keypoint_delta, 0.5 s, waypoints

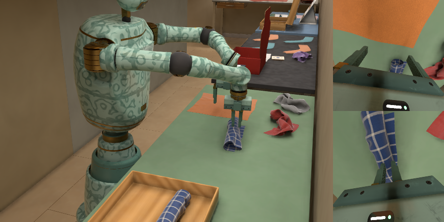R 295 655 1463, 0 100 0, 98 0 -21, 16. L 285 629 1655, 0 100 0, 93 0 -37, 110. Base. Camera 1512, 0 38 93, 100 0 0

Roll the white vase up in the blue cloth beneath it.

R527501493505501499496500501 L500500500500500499500501498 B500499500
